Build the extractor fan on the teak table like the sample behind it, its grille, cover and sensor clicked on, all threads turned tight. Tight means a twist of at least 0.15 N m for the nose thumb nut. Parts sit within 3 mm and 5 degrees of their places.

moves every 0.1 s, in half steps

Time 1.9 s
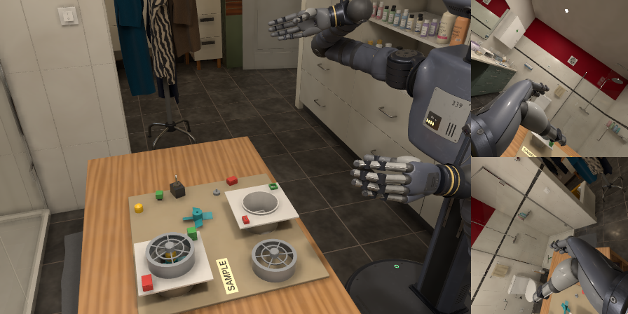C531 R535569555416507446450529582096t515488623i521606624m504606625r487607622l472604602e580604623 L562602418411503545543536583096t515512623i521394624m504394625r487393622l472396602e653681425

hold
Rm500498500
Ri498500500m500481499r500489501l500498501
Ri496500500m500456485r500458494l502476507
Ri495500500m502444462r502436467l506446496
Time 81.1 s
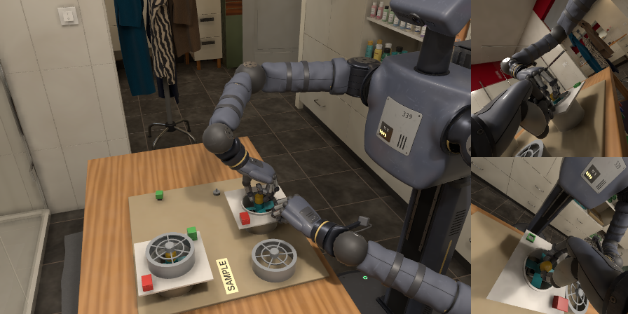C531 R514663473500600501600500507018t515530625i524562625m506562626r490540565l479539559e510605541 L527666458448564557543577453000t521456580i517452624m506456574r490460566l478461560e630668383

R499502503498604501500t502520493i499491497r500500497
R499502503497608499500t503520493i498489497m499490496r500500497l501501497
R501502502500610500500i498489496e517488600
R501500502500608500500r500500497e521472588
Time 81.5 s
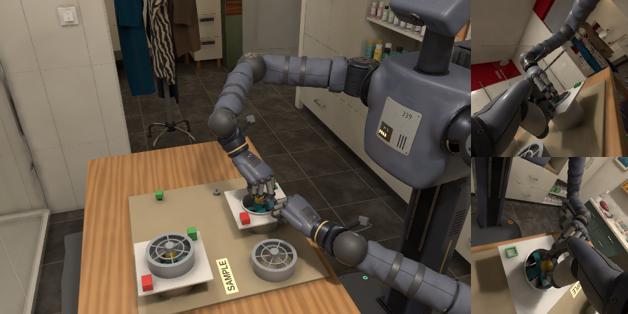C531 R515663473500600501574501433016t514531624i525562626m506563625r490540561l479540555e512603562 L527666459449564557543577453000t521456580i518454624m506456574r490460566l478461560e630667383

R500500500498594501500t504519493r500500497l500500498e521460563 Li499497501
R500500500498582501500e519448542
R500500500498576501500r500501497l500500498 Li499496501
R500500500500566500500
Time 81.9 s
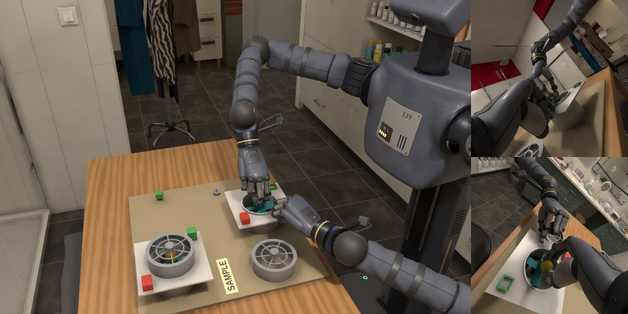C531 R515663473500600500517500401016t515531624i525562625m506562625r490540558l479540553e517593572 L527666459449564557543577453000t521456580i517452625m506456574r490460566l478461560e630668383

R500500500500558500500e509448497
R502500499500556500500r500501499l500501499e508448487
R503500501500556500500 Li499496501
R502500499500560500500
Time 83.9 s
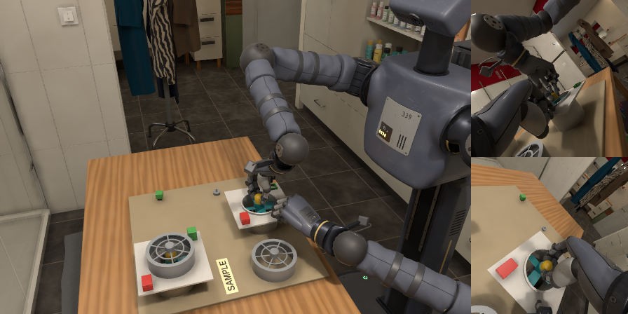C531 R515663473500600500448500586016t516531624i525562625m506562625r490543556l478542551e515586523 L527666459449564557543577453000t521456580i517452625m506456574r490460566l478461560e630668383

Rt503518494i497490497m500492497
R500500500500490500500t501508498i499495499m500496499
R500500500500452500500t500499500i501500500m500501500
R500498500500414500500t500498500i501501500m500502500e498474537
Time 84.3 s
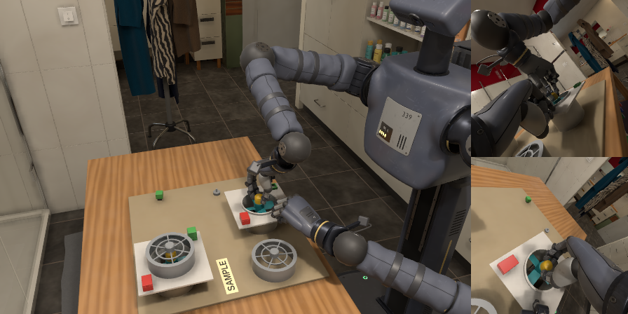C531 R515663473500600500435500576018t516530624i525563626m506562625r490543556l478542551e515585524 L527666459449564557543577453000t521456580i517452625m506456574r490460566l478461560e630668383

R501498502500396500500t500497500i500503500m500503500
R501500502500392500500t500497500i500504500m500504500e495476574
R501500502499392498500t499496500i499505500m500505500r500499502l500499501
R501500502500392500500r500500504l501498505e500488600
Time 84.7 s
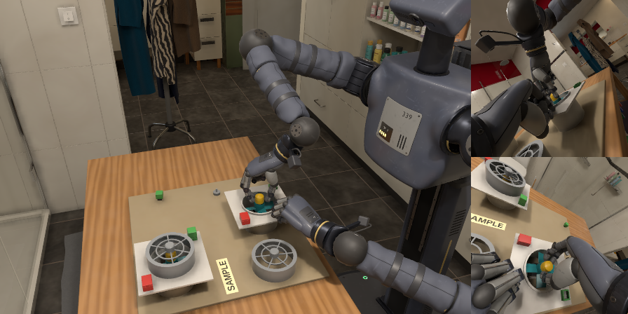C531 R515663473500600500400500505026t516526624i525567625m506567625r490543556l478542551e514580540 L527666459449564557543577453000t521456580i517452625m506456574r490460566l478461560e630668383

R499500503500392500500r500499504l500498504
R501498502500392500500r500498506l501498504e512500609
R499498503500396500500r500498505l501499505
R499500503499404498500r500500503e519492570
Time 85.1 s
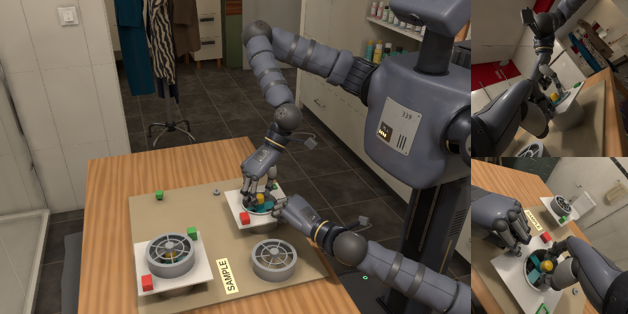C531 R515663473500600501428501431030t515524624i524569625m506569625r490541563l479539556e517580561 L527666459449564557543577453000t521456580i517452625m506456574r490460566l478461560e630668383

R497500499497422499500r500500502
R497500499497444499500r500500502e516468509
R498500501499456498500l500500501
R497498499500458500500
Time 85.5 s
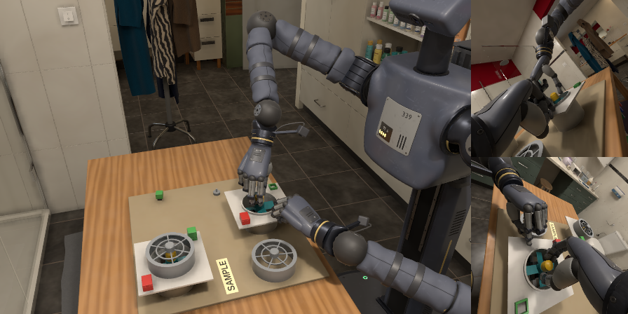C531 R515663473500600500469501405030t515524624i524569625m506569625r490541566l479539559e520573565 L527666459449564557543577453000t521456580i517452625m506456574r490460566l478461560e630668383

R496498499500460500500e501494497
R496500499500458500500e489540521
R498502501500452500500e480576533
R501502502500450500500e480592533
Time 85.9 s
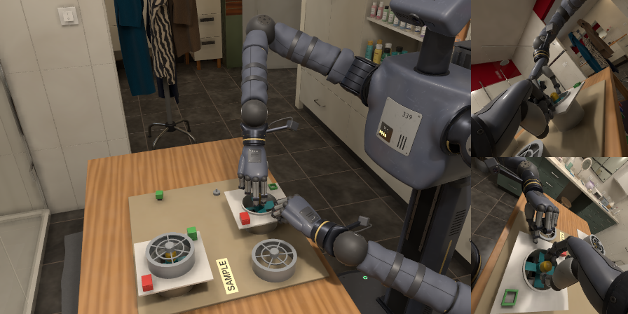C531 R515663473500600501501501400030t515524624i524569625m506569625r490541566l479539560e519580568 L527666459449564557543577453000t521456580i517452625m506456574r490460566l478461560e630668383

R501500502500450500500e483590523
R500500500500444500500e484582502
R499500498500422500500e481590482
R499500498500400500500
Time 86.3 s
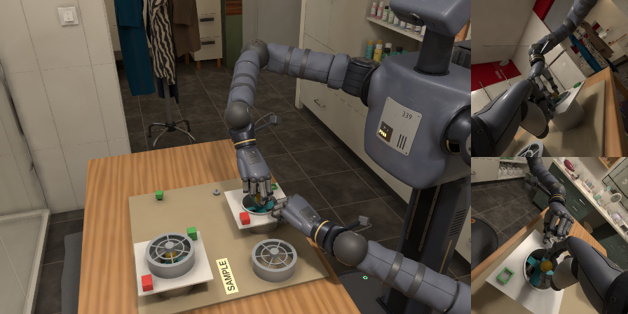C531 R515663473500600501546501411030t515524624i524569625m506569625r490541566l479539560e514600569 L528666459448564557543577453000t521456580i517452625m506456574r490460566l478461560e630667383

R497502499500392500500
R499500498500390500500e482518409
R501498497500390500500
R501498497500394500500e492500401
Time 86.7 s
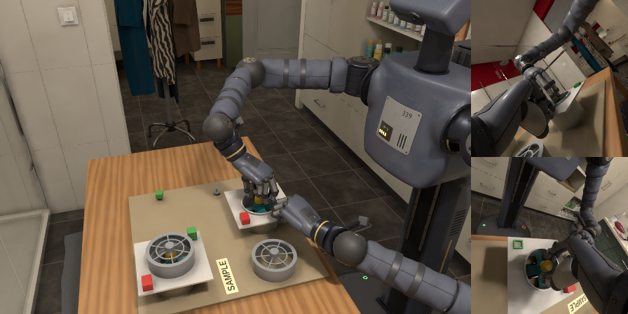C531 R514663473500600500597499474030t515524624i524569625m506569625r490541566l479539560e510606550 L527666459448564557543577453000t521456580i517452625m506456574r490460566l478461560e630667383

R500500500501412502500e498484418 Le500502500
R500500500501436502500
R500500500501468502500
R498500501501490502500
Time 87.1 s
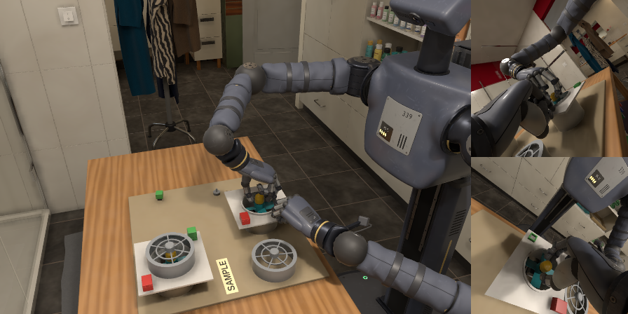C531 R515663473501600499597499522030t515524624i524569625m506569625r490541566l479539560e510605538 L527666459449564557543577453000t521456580i517452625m506456574r490460566l478461560e630667383

hold
hold
R500498500501502502500t500505500i500495500m500495500
hold
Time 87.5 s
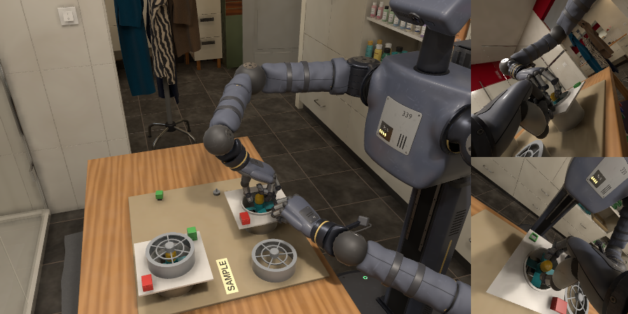C531 R514663473500600500597500523029t515525624i524568625m506569625r490541566l479539560e510605538 L527666459449564557543577453000t521456580i517452625m506456574r490460566l478461560e630667383

R500500500500502500500t500505500i500495500m500495500
Rt500505500i500494500m500495500
R500500500i500499500m500495500
R500500500500508500500t500501499i499498499m500499499
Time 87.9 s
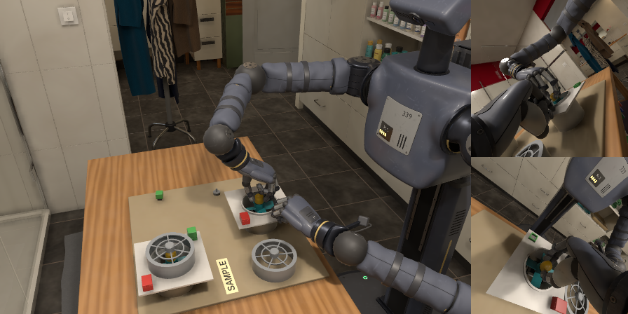C531 R514663473500600500598500522019t515529625i524563626m506563626r490541566l479539560e510605538 L527666459449564557543577453000t521456580i517452625m506456574r490460566l478461560e630667383

R500502500500546500500t500509497i499495498m500496498r500500499l500500499e498496537
R501504502500586500500t501517494i498491497m500493496r500500497l501500497
R499502503500604500500e504496594 Le501502502
R501500502500608500500t503517495i498491498m500492497r500500497
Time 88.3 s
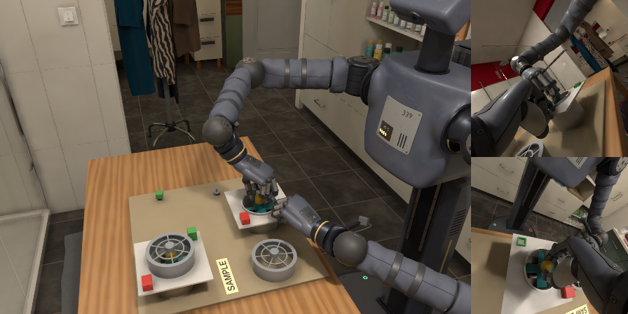C531 R515663473500600501595500468017t514531624i524563625m506563625r490541564l479539558e510604551 L527666459448564557543577453000t521456580i517452625m506456574r490460566l478461560e630667383

R500500500500610500500t503518494i498490497m500490496r500500497l501500497e517482594
R500500500498608501500t504519494i498489497
R500500500498594501500r500500497e521462565
R501500502498582501500r500500497l500500498
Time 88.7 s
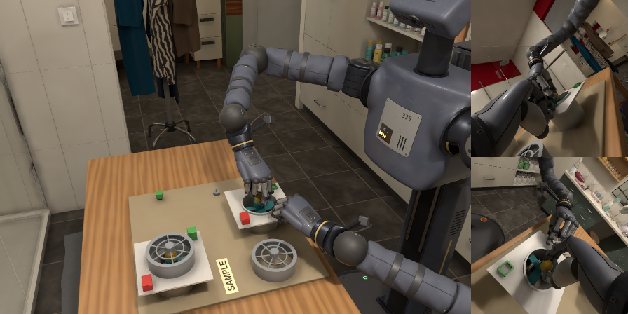C531 R515663473500600501545501410017t515531624i524563625m506562625r490540561l479539555e515598569 L527666459449564557543577453000t521456580i517452625m506456574r490460566l478461560e630668383

R500500500500576500500e516440522
R502500499500566500500
R502500499500560500500t502520493r500501498l500501498
R502500499500558500500e503488503
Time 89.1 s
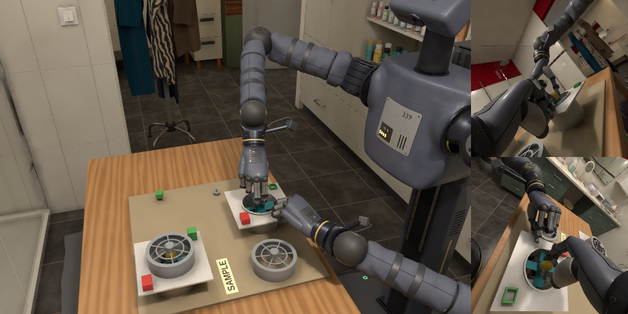C531 R515663473500600501500501400017t515531624i524563625m506562625r490540558l479539553e518586571 L527666459448564557543577453000t521456580i517452625m506456574r490460566l478461560e630668383

R502500499500560500500e495532510
R500502500500570500500
R498502501500578500500r499501499l500501499
R499500498500586500500
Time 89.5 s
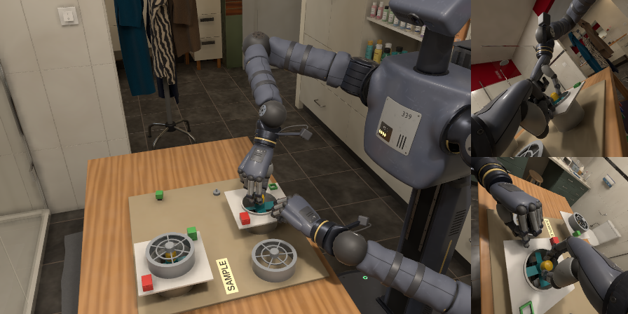C531 R515663473500600500446500416016t515531624i524562625m506562625r490541557l479540551e516592570 L527666459449564557543577453000t521456580i517452625m506456574r490460566l478461560e630668383

R499500498500596500500
R499500498501604502500e477502402
R499500498503608501500
R499500498502610499500e489506383
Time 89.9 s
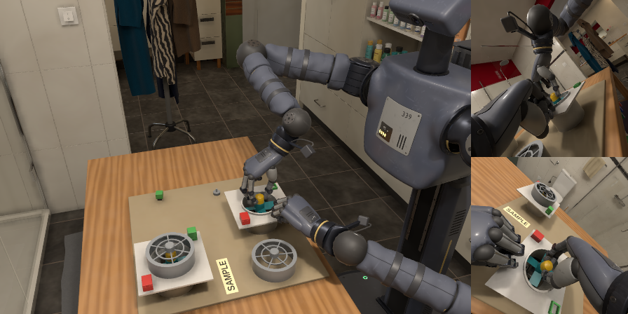C531 R515663473500600499403500476016t515531624i523562625m506562625r490542556l478541551e511593552 L527666459449564557543577453000t521456580i517452625m506456574r490460566l478461560e630668383

R501500497502610499500e498502388
R502502499502610499500e511472390
R500500500504612499500e524442396
R499500498504602499500e523458417
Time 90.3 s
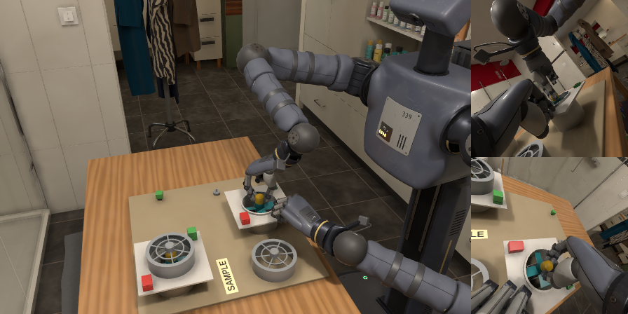C531 R515663473500600499417501556016t514531624i523562625m506562625r490542556l478541551e513587530 L527666459448564557543577453000t521456580i517452625m506456574r490460566l478461560e630668383

R499500498502582499500
R500500500502554499500t504520493m499491496r500501499l500501500
R501500502502526499500t504517495i499491497m499492497
Rt504515495i499492497m499493497
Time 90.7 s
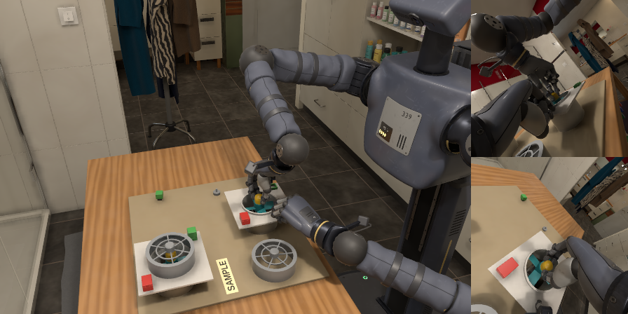C531 R515663473500600500448500585016t515531624i524562626m506562625r490543556l478542551e514588523 L527666459449564557543577453000t521456580i517452624m506456574r490460566l478461560e630668383

R502500499t503513496i499493497m500494498
hold
Rt501507498i499496499m500497499
R500500500500498500500t500501500i500499500m500499500
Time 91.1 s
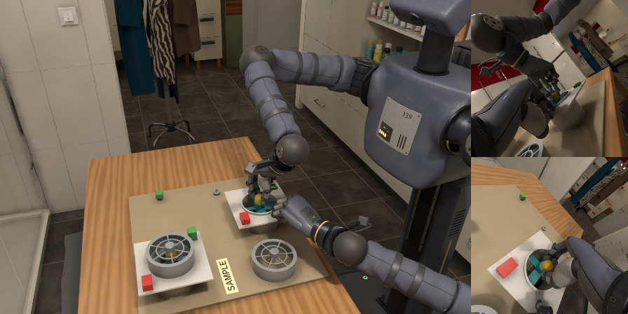C531 R515663473500600501448499586017t516530624i524563625m506563625r490543556l478542551e514588523 L527666459449564557543577453000t521456580i517452625m506456574r490460566l478461560e630668383

R500498500500478500500t500499500i500501500m500501500
R500498500500436500500t500497500i500502500m500503500e499478526
R500498500499404498500t500497500i500503500m500504500
R501498502499392498500t500496500i500504500m500504500e496472565
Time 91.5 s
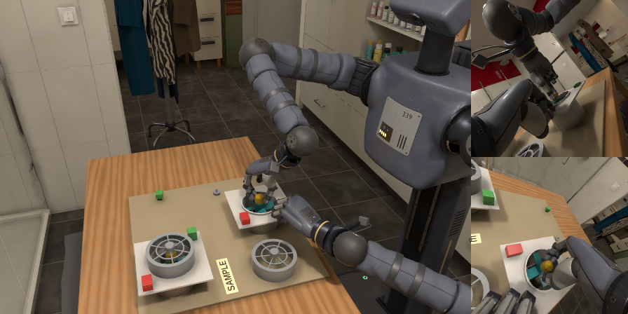C531 R515663472501600500412500547024t516527624i524566625m506566625r490543556l478542551e514584528 L527666459449564557543577453000t521456580i517452625m506456574r490460566l478461560e630668383

R501500502498392501500t500498500
R501498502498392501500t500498500i500503500r500499502l501499502e499482592
R501498502500392500500m500501500r500499503l500499503
R501500502500392500500t499499500r500498507l501498506e508498610
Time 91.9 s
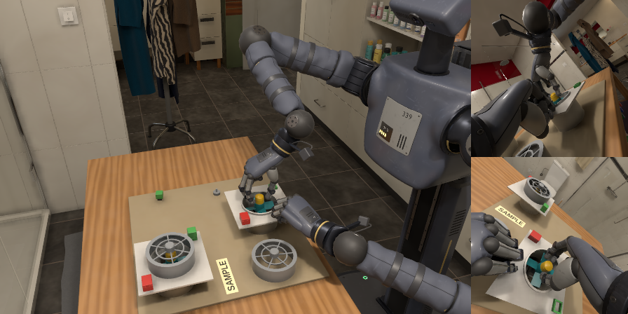C531 R515663473500600500403500477028t516525624i524569625m506568625r490542557l478541552e514581548 L527666459449564557543577453000t521456580i517452625m506456574r490460566l478461560e630668383

R499500503500394500500r500500505
R499500503500398500500r500499503l500500503e519498587
R498500501499408498500r500500502l500500502
R497498499497430499500r500500502e511504543
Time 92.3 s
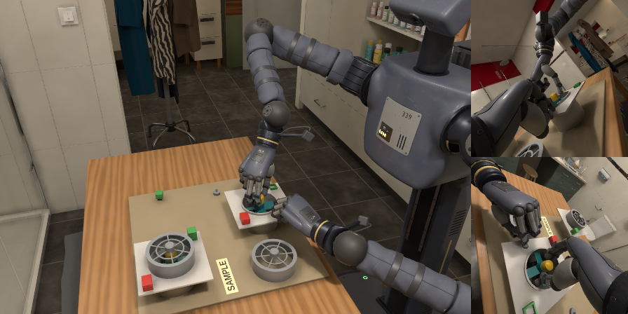C531 R515663473500600501452501412029t515525624i524570625m506569625r490541563l478540557e518580566 L527666459449564557543577453000t521456580i517452625m506456574r490460566l478461560e630668383

R495498498497454499500r500500502e502520529
R496500499499478498500r500500502l501500501
R498500501500494500500l501500501
hold
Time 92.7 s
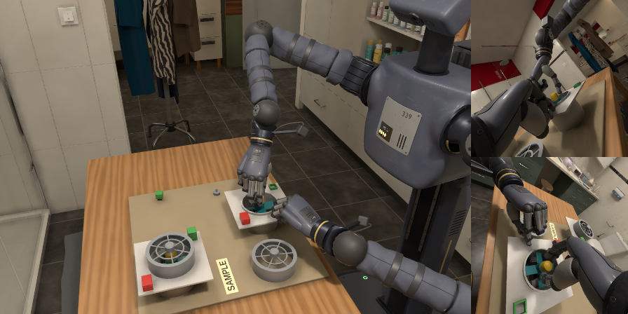C531 R515663473500600500466500406029t515525624i524570625m506569625r490541565l479540559e518582569 L527666459449564557543577453000t521456580i517452625m506456574r490460566l478461560e630668383

R500500500500500500500r500499501l500499501
hold
hold
Rt500504500i500495500m501495500
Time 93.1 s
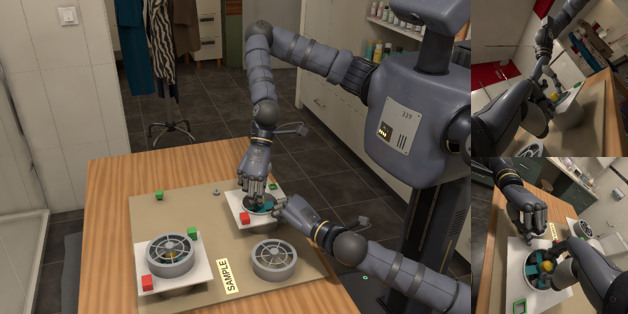C531 R515663473500600500466500406029t515525624i524569625m506569625r490540566l478539560e518582569 L527666459449564557543577453000t521456580i517452625m506456574r490460566l478461560e630668383

R501500502500502500500
Ri500495500m500495500
Rt500503500i500495500m500495500
Rt500503500i500495500m500499500
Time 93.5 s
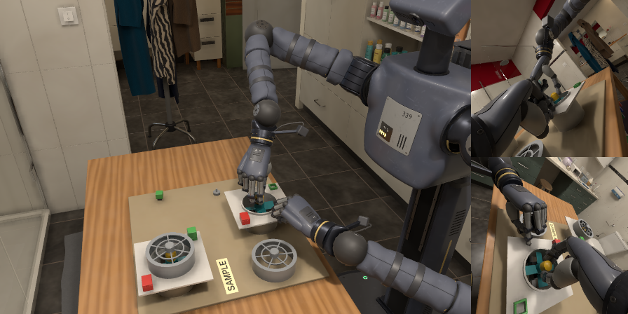C531 R515663473500600500465500406020t515528624i524564626m506563626r490540566l478539560e518582570 L527666459449564557543577453000t521456580i517452625m506456574r490460566l478461560e630668383

R502500499500506500500t500499501i500497500
R502504499502536499500t501507498i499497499m500496498r500500499l501501499e488542502
R500504500502568499500t502515495i498494497m499492496r500500497l501501497
R498504501500588500500t502517495i498493498m499491497
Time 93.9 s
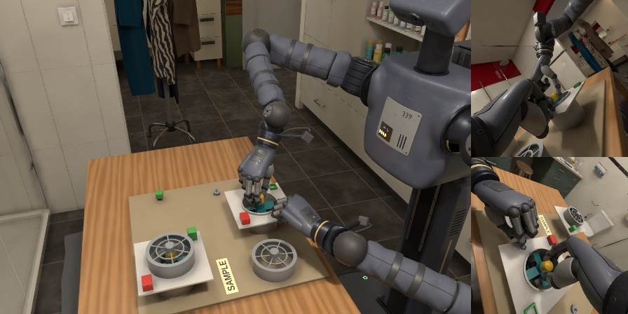C531 R515663473501600501435501424017t515530624i524562625m506563625r490540564l479540558e516588568 L527666459449564557543577453000t521456580i517452624m506456574r490460566l478461560e630668383

R501502497499600503500t502516495i498492498m499491497r500500497
R501502497501608502500t502518494i499491497m500490496r500500497l501500498e479506395
R499502498500610500500t502519494i499490497l501500498
R500502500500610500500i499491497r500500497l500500498e492512390
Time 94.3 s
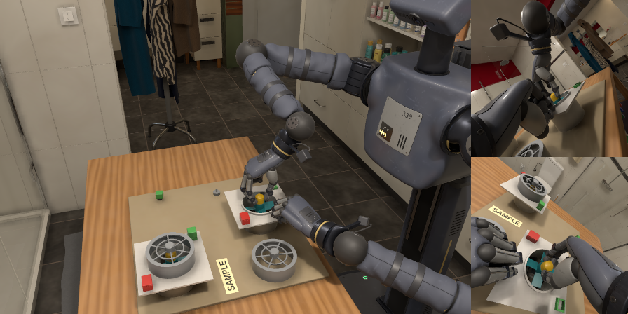C531 R515663473500600499400500495016t515530624i524561625m506562625r490540561l479540555e511591549 L527666459448564557543577453000t521456580i517452625m506456574r490460566l478461560e630668383

R500502500502610499500r500500497l500500498e501508396
R502502499502600499500e509488407
R502502499502580499500r500501497l500501498e518462426
R500500500502552499500e518460449
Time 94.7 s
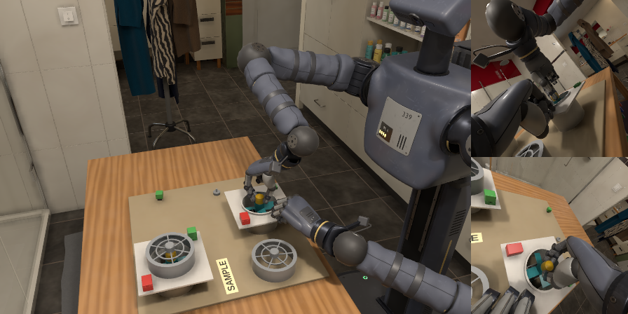C531 R515663473500600500419500558016t513531624i524561625m507563625r490540558l478540553e513588530 L527667459449564557543577453000t521456580i517452625m506456574r490460566l478461560e630668383

R500500500502524499500t504517495i498493498l500501498
Rt505519494i498492497m499489496r500501499
Rt506519494l500501499
Rr500502499
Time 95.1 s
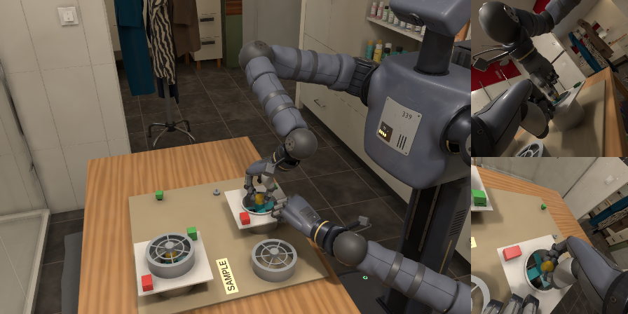C531 R515663473500600500422500563016t513530624i524561625m506563625r490541557l478541551e514586527 L527666459449564557543577453000t521456580i517452625m506456574r490460566l478461560e630668383

R501500502500496500500t503510497i499496499m500495498r500501500
R501498502500492500500t499500500i500500501m501500500r500499500l500499500
R500498500500490500500t499498500i500502500m500502500
R500496500500492500500t500497500i500502500m500503500
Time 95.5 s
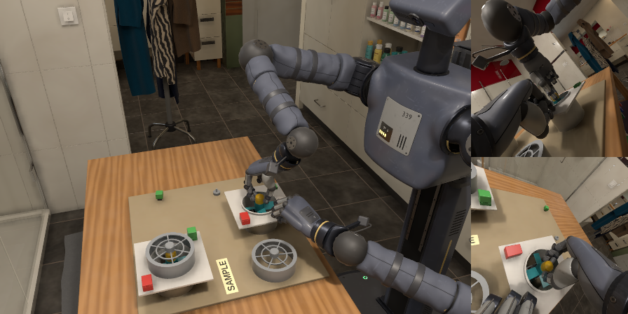C531 R515663473500600500419500558020t513528624i524563625m507565625r490541557l478541551e514585528 L527666459449564557543577453000t521456580i517452625m506456574r490460566l478461560e630668383

R500490500t500497500i500504500m500504500
R500480500t501493500i500510500m500507500r500499502l501500501
R501472502t501492500i500511500m500509500r500499503l501499503
R501468502t502493500r500500507
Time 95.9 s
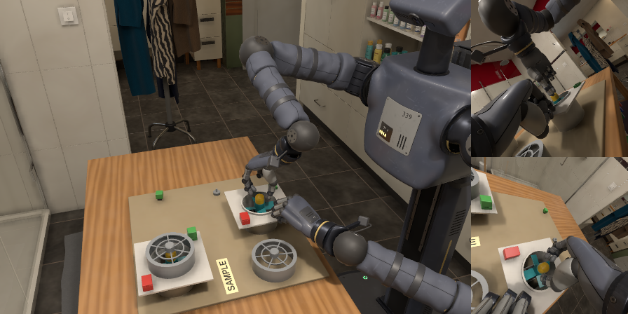C531 R515658473500600500418500557037t513521624i524573625m507573625r491540559l479540553e514583529 L527666459449564557543577453000t521456580i517452625m506456574r490460566l478461560e630668383

R500474500l500499506
Rr500500504
Rr500500502
Rr500500502l500500502
hold
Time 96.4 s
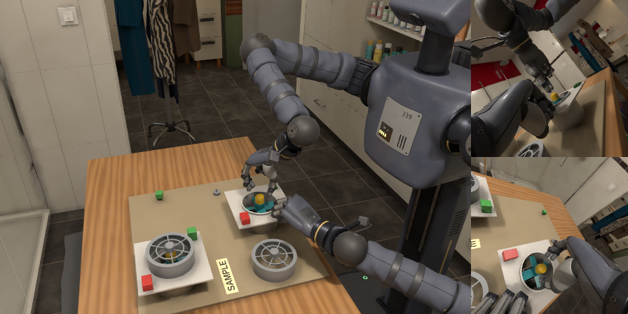C531 R515656473500600500418500557041t515519624i524575625m507575625r491540565l478539559e515582530 L527666459449564557543577453000t521456580i517452625m506456574r490460566l478461560e630668383

Rt500499501i499502501m500499500
Rt500493502i498509502m499490495
Rt500482502i495520501m498477480
Rt500474499i494525498m499471461
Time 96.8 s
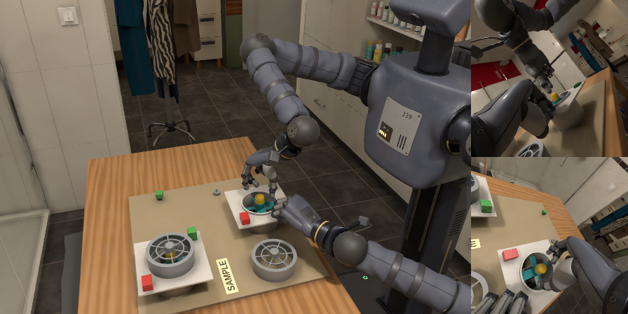C531 R515656473500600500418500557052t514507626i521589627m505558613r491540565l478539559e515582530 L527666459449564557543577453000t521456580i517452625m506456574r490460566l478461560e630668383

Rt501477497i494521496m501479456
Ri495512497m501492471
hold
Rm500500496
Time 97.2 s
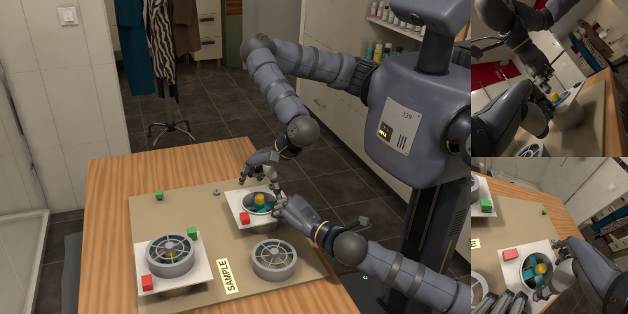C531 R515656473500600500418500557071t515488623i515606624m506544575r491540565l478539559e515582530 L527666459449564557543577453000t521456580i517452625m506456574r490460566l478461560e630668383

Rt500499500
hold
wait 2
R500500500500452500500t500508501i500487502e499486532
R500500500499406498500t500511501i500483502
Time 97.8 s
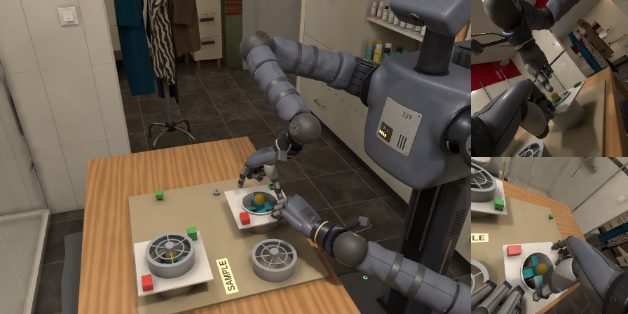C531 R515656472500600501406500535064t515492624i515599625m506544574r491540565l478539559e514580532 L527666458449564557543577453000t521456580i517452625m506456574r490460566l478461560e630668383

R501498502499392498500t500511501i500484501e497488592
R499498503498392501500t500512500i500489500
R500500500498390501500t500512500i500489500e507506612
R500500500500392500500t500512500i500488500
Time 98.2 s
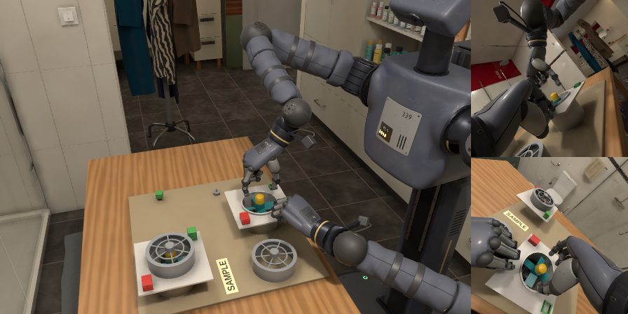C531 R515656473500600501411501455041t515507624i515582626m506544574r491540565l478539559e515580554 L527666459449564557543577453000t521456580i517452625m506456574r490460566l478461560e630668383

R500498500498400501500t500512500i500489500e516512596
R501500502497408499500t500511500i500495500e520498572
R499494503496428495500t500510500i500495500
R497482499492462490500t500502500i501494499l501500500
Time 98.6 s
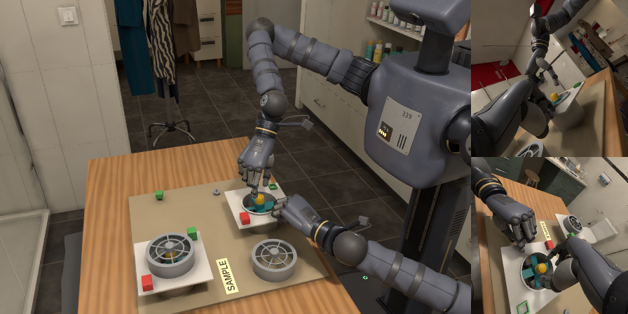C531 R515656473501600500449501414026t515518624i515575626m506543574r491540565l478539559e519580570 L527666459449564557543577453000t521456580i517452625m506456574r490460566l478461560e630668383

R496470499492482484500t499500500i500497500
R494460502490484478500t500502499i500496499
R494458502489482474500t501512498i501490498m500500498r499500498l500500499
R492464501490480472500t500503500i500498500m501500500r500500501l500500501
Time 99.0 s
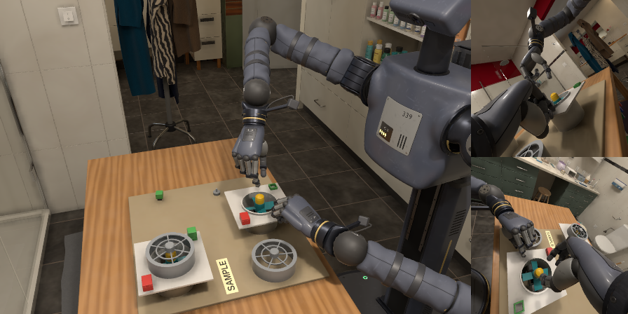C531 R515647473519598493464501407015t516525623i516566624m506543573r490540565l479539559e521581576 L527666459448564557543577453000t521456580i517452625m506456574r490460566l478461560e630668383

R492488501489480470500t500509499i500493499m500500498r500500499l500500499
R494522500489480470500t499496501i499507501m500500501r500500502l500500501
R494546500491480469500r500500501
R496552499493478469500
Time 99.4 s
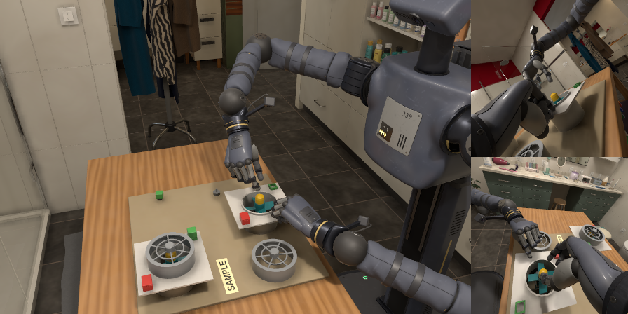C531 R514652473543590491478500402018t515523624i515571625m506543574r490540566l479539560e519594577 L527666459449564557543577453000t521456580i517452625m506456574r490460566l478461560e630668383

R496552499495478470500e482560473
R496550499496480472500e484552468
R497544499497484475500
R497534499500488481500
